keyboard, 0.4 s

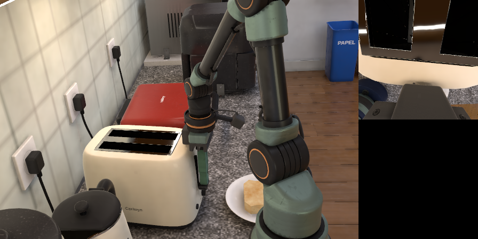R 12 565 782, 0 100 0, 24 0 97, 0. Camera 664, -4 46 89, 100 8 0

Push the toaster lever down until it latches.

> r59 s1 z40
